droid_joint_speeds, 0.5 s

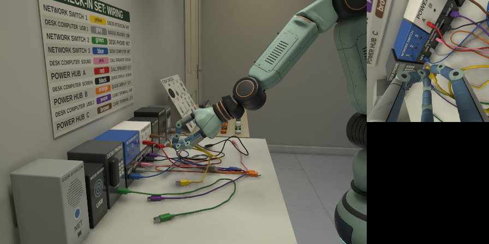R joints -15 1 127 47 -20 141, 532 87 130, 81 -1 -58, -58 0 -81, 5, tips 0 -4 144, 14 5 146, -11 4 146. Torso joints 115. Base. Camera 354 903 381, 18 -96 -22, -98 -19 -1

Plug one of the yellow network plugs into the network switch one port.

[-0.41, 0.32, -0.34, 0.68, -0.25, -0.47, 1.00, 0.000, 0.000, 0.000, 0.000, 0.000, 0.000, 0.000, 0.000, 0.000, 0.000, 0.000, 0.000, 0.000]
